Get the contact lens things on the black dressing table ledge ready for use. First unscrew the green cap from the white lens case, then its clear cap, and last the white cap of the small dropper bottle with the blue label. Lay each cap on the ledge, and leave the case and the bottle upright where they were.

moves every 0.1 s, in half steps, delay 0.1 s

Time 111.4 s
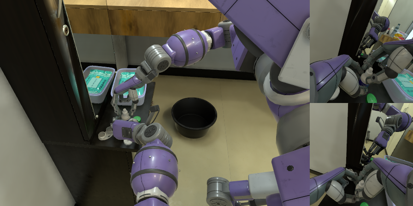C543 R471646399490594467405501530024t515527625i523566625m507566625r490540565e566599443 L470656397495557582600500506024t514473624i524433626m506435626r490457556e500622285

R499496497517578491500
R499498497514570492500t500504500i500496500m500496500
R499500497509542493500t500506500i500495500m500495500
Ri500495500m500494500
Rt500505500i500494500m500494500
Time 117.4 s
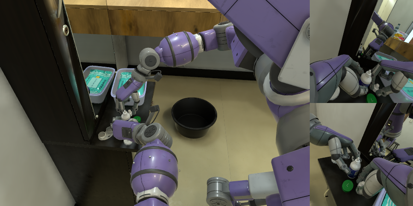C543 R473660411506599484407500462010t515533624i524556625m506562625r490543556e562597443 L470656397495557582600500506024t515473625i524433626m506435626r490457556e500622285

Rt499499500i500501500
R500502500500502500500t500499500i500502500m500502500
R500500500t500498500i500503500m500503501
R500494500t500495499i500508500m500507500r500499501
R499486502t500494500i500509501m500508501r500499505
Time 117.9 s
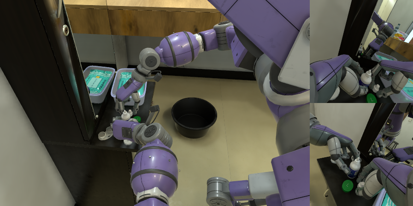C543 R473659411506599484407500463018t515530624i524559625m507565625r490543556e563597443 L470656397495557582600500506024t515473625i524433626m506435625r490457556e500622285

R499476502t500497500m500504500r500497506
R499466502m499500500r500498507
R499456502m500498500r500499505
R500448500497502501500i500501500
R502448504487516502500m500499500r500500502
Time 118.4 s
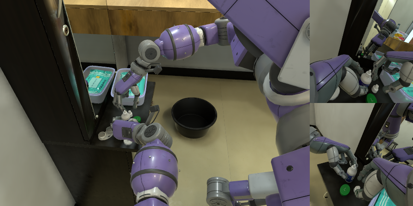C543 R473649412506599484407499464026t515526624i524566626m506568626r490540565e563591445 L470656397495557582600500506024t515473625i524433626m506435626r490457556e500622285

R506454506477530503500t500498500i500503500m500502500
R513454510469542505500t500492500i500508500m500508500
R521448512464548506500t500487500i500513500m500513500
R529452515464546506500t500485500i500514500m500514500e520350505
R532462517466544506500e519374495
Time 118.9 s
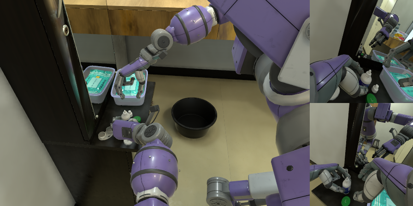C543 R477636413490590457401490502050t515515624i524579626m506580626r490540566e571564449 L470656397495557582600500505024t515473625i524433626m506435626r490457556e500622285

R532468524471544506500e534426490
R534478525474540505500
R533484522475536504500i500501500
R533490519476532502500
R539492521475536504500
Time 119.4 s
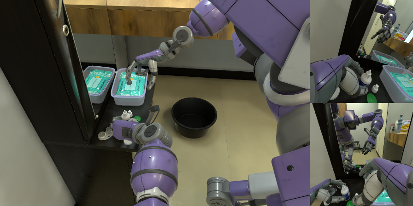C543 R485629419468576444409491541060t515509624i524584626m506584626r490540566e584555446 L470656397496557582600500505024t515473625i524433626m506435625r490457556e500622285

R550492525468544507500e570504481
R552494526469540505500e569504478
R546496525477528503500
R533500519488516500500
R517502507
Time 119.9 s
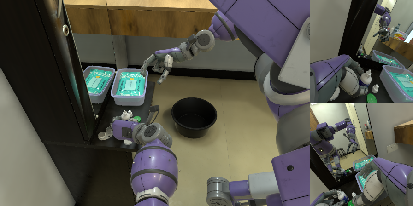C543 R496626425447562442426500568060t515509624i524584626m506584626r490540566e601556441 L470656397495557582600500506024t515473625i524433626m506435626r490457556e500622285

R503502502500500500500
hold
R500500500
L499498502500498500500
L497492505500496500500
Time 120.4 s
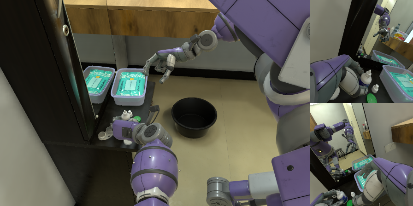C543 R497627426447562442426500568060t515509624i524584626m506584626r490540566e602557441 L470656397495557582600500506024t515473625i524433626m506435626r490457556e500622285

L490488513500492500500
L482492522500486500500
L478496529500482500500
L473498533500480500500
L472500535499478502500
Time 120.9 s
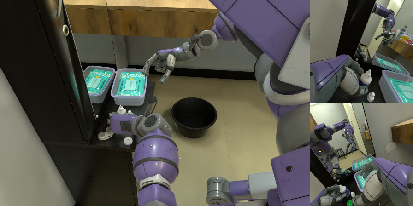C543 R497627426447562442426500568060t515509624i524584626m506584626r490540566e602557441 L465654404484557580598500519024t515473625i524433626m506435626r490457556e503622296

L473500538500478500500e516488567
L475500534500478500500
L479502527500482500500
L485506517499488502500t500486497
L493510508
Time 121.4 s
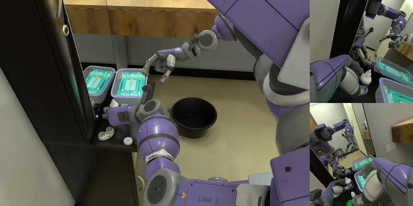C543 R497627426447562442426500568060t515509624i524584626m506584626r490540566e602557440 L458655412470557576593500536024t514473625i524433626m506435626r490457556e508619311

L499508502500498500500
L500504500
hold
L500502500
hold
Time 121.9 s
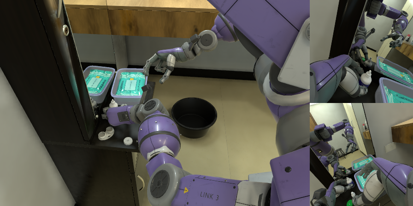C543 R497627426447562442426500568060t515509624i524584626m506584626r490540566e602557440 L458656412470557576593500537024t514473625i524433626m506435626r490457556e508619312

Lt501492498i500504499m500504499
Lt500499500i500501500m500501500
Lt500501500i500499500m500499500
Lt500501500i499498500m500498500
Lt500502500i500498500m500497500
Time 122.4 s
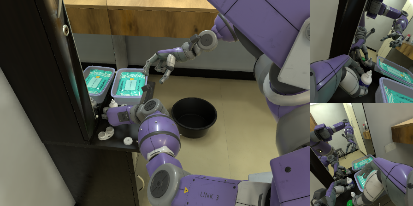C543 R497627426447562442426500568060t515509624i524584626m506584626r490540566e602557441 L458656412470557576593500537028t514475625i524431626m506434626r490457556e508619312

Lt500502500i500497500m500497500
L500500500500502500500t500507500i500493500m500493500r500501503
Li500495500m500493500r500502506
L501498498t501504499r500503507
L502494492r500502506
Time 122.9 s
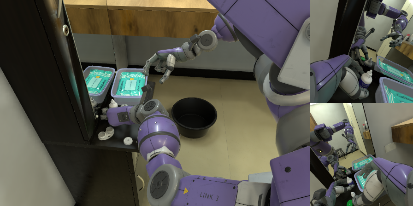C543 R497627426447562442426500568060t515509624i524584626m506584626r490540566e602557441 L458656412471557576593500536042t514482625i524425626m506425626r490459561e508619311

L505488484r500501504
L509484480m501500499
L513482478
L518478473r500500501e489506468
L523472465t500505500i500495499m500495500e487508462
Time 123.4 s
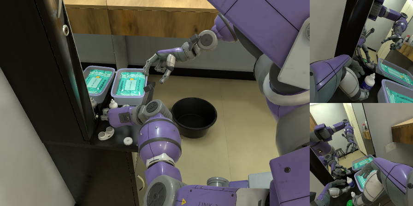C543 R497627426447562442426500568060t515509624i524584626m506584626r490540566e602557441 L461651406471558576593500536041t515482624i524425626m507425625r490460565e506621304

L533466457500498500500t500509500i500491499m500491500e490512457
L541462443498494499500e494514452
L547458428497494498500e495516446
L554454413497494498500e497516438
L557450404498492499500e500514437
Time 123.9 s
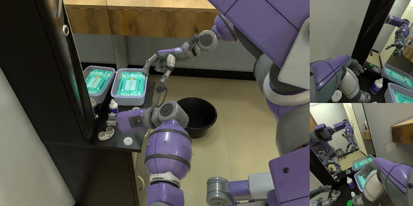C543 R497627426447562442426500568060t515509624i524584626m506584626r490540566e602557441 L473640388468559574592500540059t515490624i524416625m507416625r490460566e504625289

L555452403496492500500e502510441
L552456405496492500500e503508448
L546462414497494498500e503506455
L539468426498496499500e504506463
L528476445498496499500e503502472
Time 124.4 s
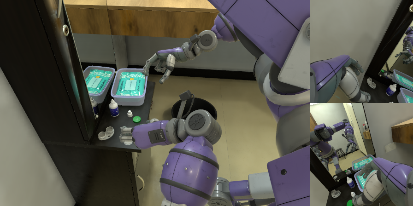C543 R497627426447562442426500568060t515509624i524584626m506584626r490540566e602557441 L486628363464561571589500545059t515490624i524416625m507416625r490460566e504628275

L513488475
hold
hold
hold
L500500500
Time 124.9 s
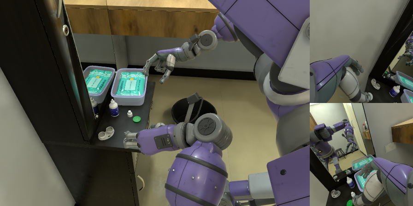C543 R497627426447562442426500568060t515509624i524584626m506584626r490540566e602557441 L488627360464562570589500546059t515490624i524416625m507416625r490460566e505627274

hold
hold
hold
hold
hold
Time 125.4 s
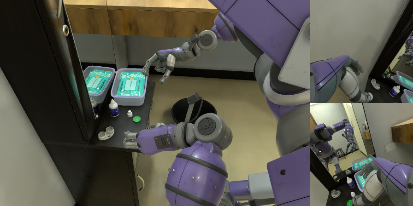C543 R497627426447562442426500568060t515509624i524584626m506584626r490540566e602557441 L488627360464562570589500546059t515490624i524416625m507416625r490460566e505627274

done
